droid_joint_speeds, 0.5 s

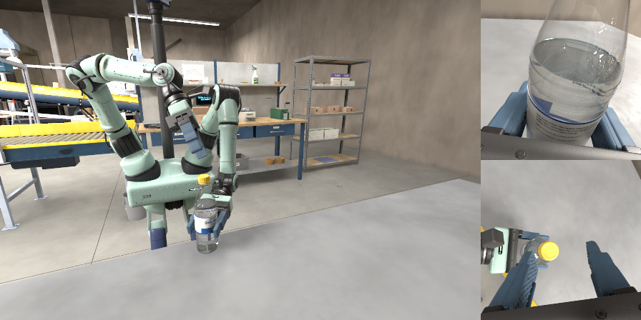R joints -4 25 40 93 -57 50 170, 469 33 1096, 53 22 -82, 82 -36 44, 60. L joints -15 47 -19 119 143 64 1, 500 28 886, 78 -58 -24, -60 -80 0, 64. Torso joints 324. Camera 1049 -81 1228, -90 36 -26, 37 93 -1

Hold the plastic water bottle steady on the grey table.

[-0.23, 0.48, -0.08, -0.74, 0.23, 0.76, -0.31, 0.36, 0.02, 0.06, 0.01, -0.03, 0.01, 0.04, -0.02, 0.36, 0.000]
